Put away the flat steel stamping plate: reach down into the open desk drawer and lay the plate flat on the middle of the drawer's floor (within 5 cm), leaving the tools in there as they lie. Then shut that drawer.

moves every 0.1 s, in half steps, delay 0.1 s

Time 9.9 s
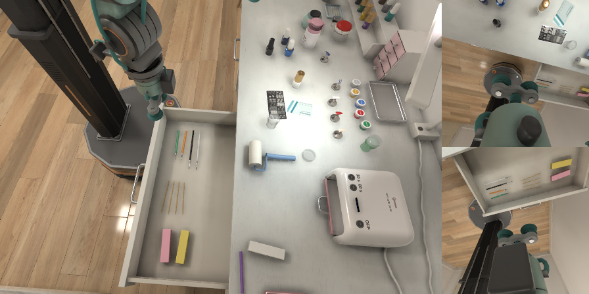C565 R468608326500600500493500400040e456482351 L524599412500600500493500400040e484508464

hold
R514506508
R537516520
R562528535500498500500
R578536544
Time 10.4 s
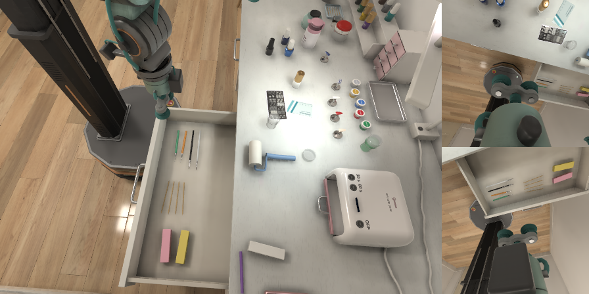C565 R473611329500600500493500400040e459484352 L524599412500600500493500400040e484508464

R586540547500498500500
R587540551
R586540549
R584540548499498498500
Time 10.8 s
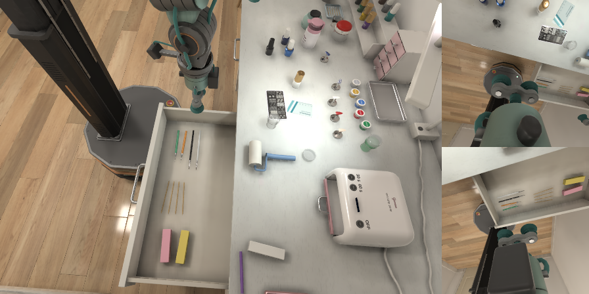C565 R491619339499600500495500400040e469493359 L524599412500600500493500400040e484508464

R586540549
R586540549
R586540549502498499500
R586538547502496499500
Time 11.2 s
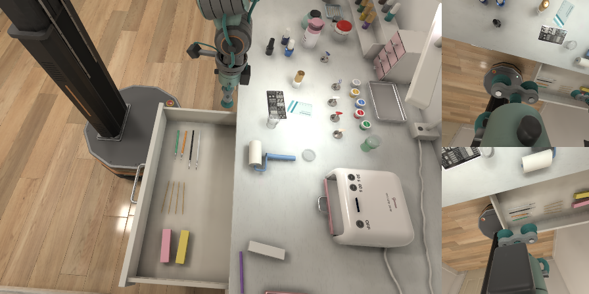C565 R509628350500600500496500400040e477503364 L524599412500600500493500400040e484508464

R586538547
R586540547499498498500
R584540550
R586540549499498498500
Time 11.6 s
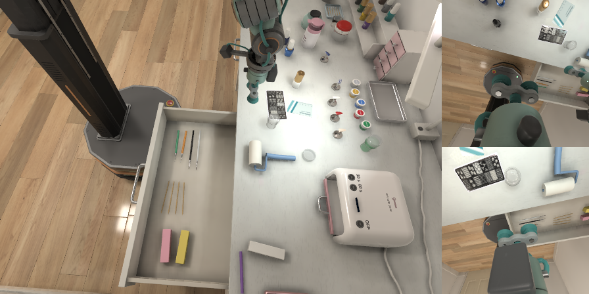C565 R530637362499600500498500400040e485520369 L524599412500600500493500400040e484508464

R586540547
R585540546499498498500
R575536543
R562528535
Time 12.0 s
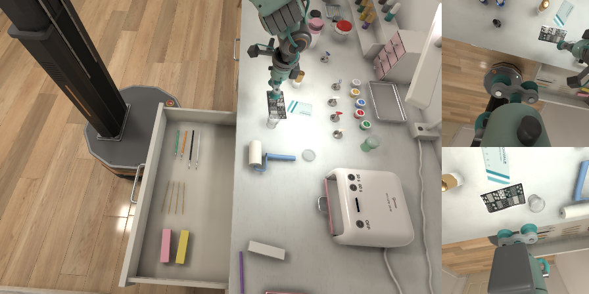C565 R546645371499600500499500400040e489534371 L524599412500600500493500400040e484508464

R540518522
R518508508
hold
hold
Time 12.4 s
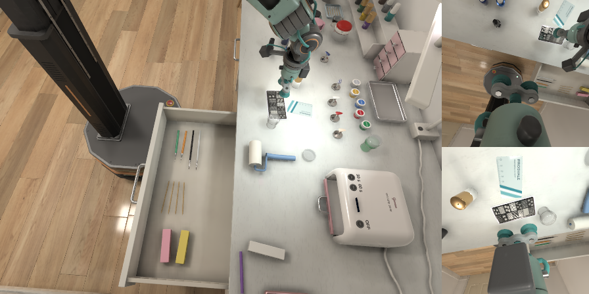C565 R553648375500600500499500400040e490546372 L524599412500600500493500400040e484508464

R499502498500498500460
R500524500
R498550501
R498568501
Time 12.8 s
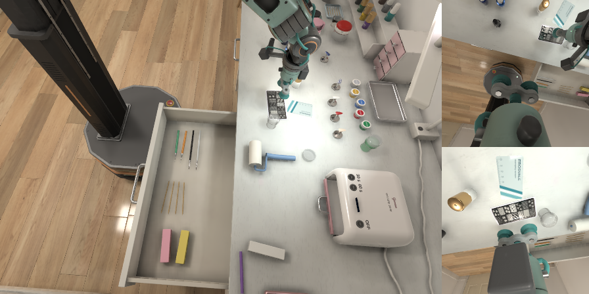C565 R553652375500600500500500400000e490548372 L524599412500600500493500400040e484508464

R501574502
R499570503
R498560501
R498544501
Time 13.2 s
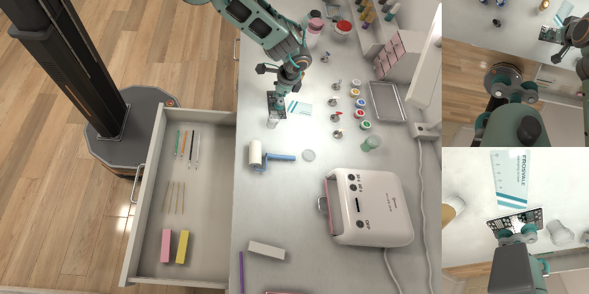C565 R553666375499600500500500400000e489564372 L524599412500600500493500400040e484508464

R498530501
R501514502
hold
hold
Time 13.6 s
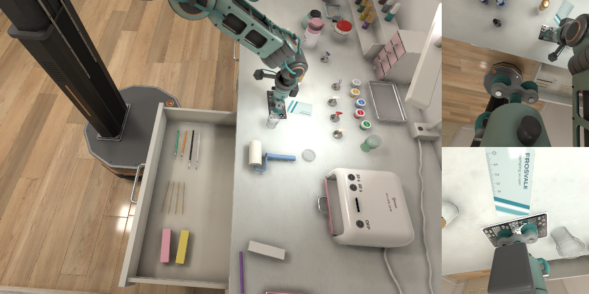C565 R553671375501600500500500400000e487572371 L523599412500600500493500400040e484508464

hold
R499490503
R498470505
R498442507
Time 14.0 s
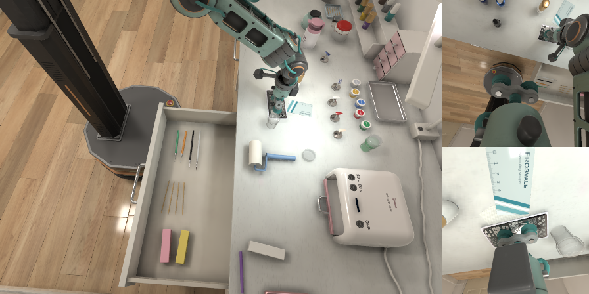C565 R553670375500600500500500400000e488571372 L524599412500600500493500400040e484508464

R496424508
R495422508
R496436506
R499462503
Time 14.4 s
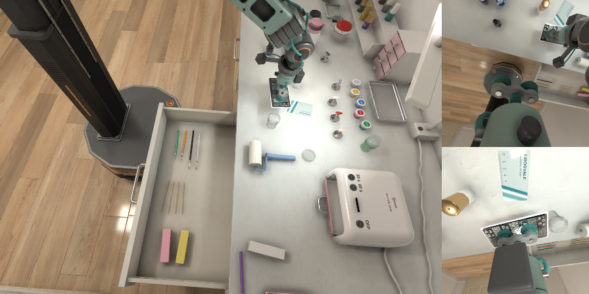C565 R552655377500600500500500400000e490554373 L524599412500600500493500400040e484508464

hold
hold
hold
R481500477
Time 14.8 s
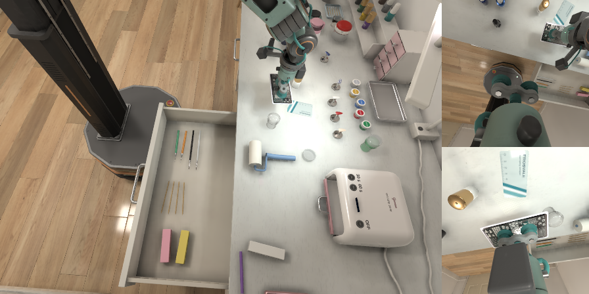C565 R552652377500600500500500400000e490549374 L524599412500600500493500400040e484508464

R459500451
R441498428
R433498416500502500500
R429500411
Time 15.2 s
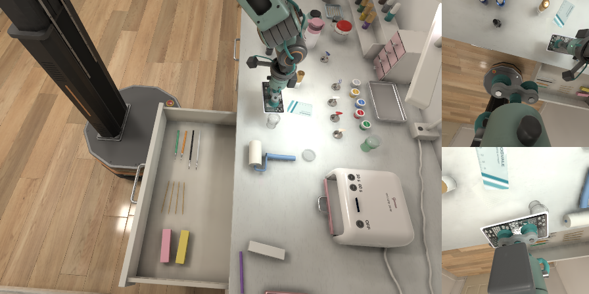C565 R543652366500600500500500400000e490542370 L524599412500600500493500400040e484508464

R427500412501504502500
R427500412e493468462
R427500412
R427500412500502500500
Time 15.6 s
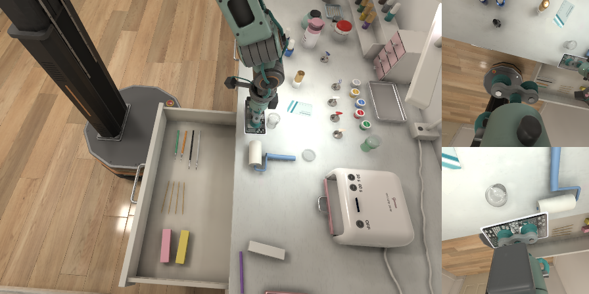C565 R528652347500600500498500400000e488533361 L524599412500600500493500400040e484508464

R427500412
R429500411498502501500
R427500412499502503500
R427500412
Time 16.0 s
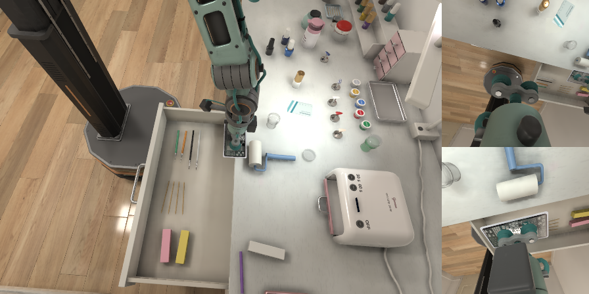C565 R512652328500600500496500400000e486529351 L524599412500600500493500400040e484508464

R428504414500502500500
R430520415500504500500
R437540421
R449568436
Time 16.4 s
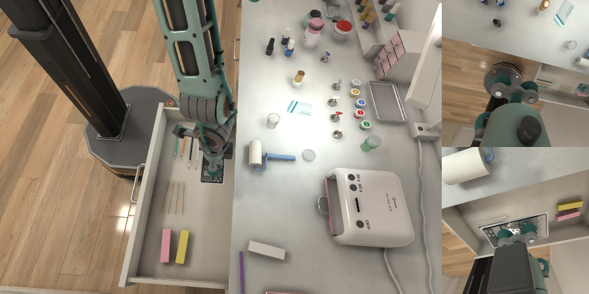C565 R497655310500600500494500400000e483529338 L524599412500600500493500400040e484508464

R464590456
R481604477
R492608490
R497610499
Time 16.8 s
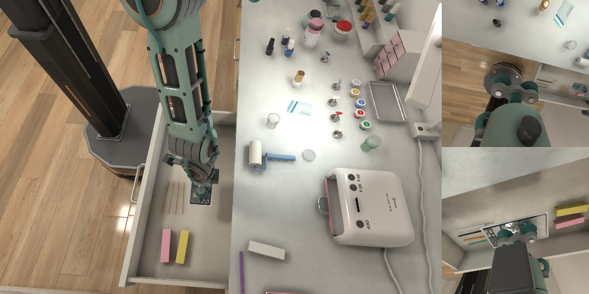C565 R491678302499600501494500400000e481552328 L524599412500600500493500400040e484508464

R500608500
R500588500
R500560500
R501540502
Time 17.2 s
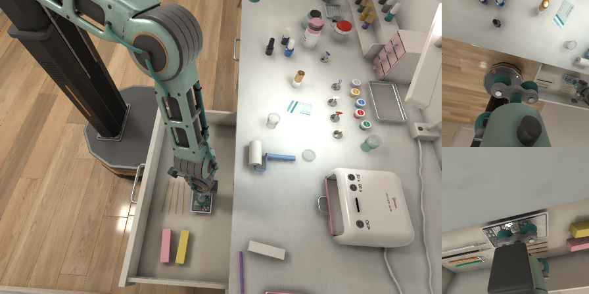C565 R490695302499600501494500400000e479568327 L524599412500600500493500400040e484508464

R499526503
R498514501
L500500500
hold
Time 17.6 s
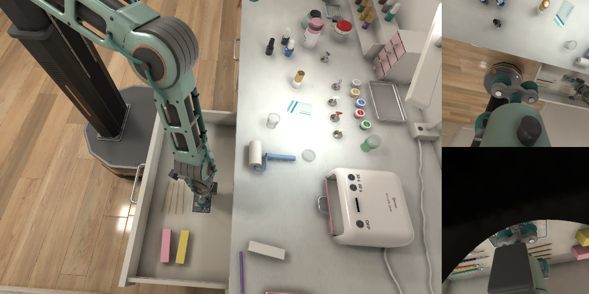C565 R490699302500600500494500400000e477574327 L524599413500600500493500400040e484508464

hold
R500502500500500500530
R500496500
hold
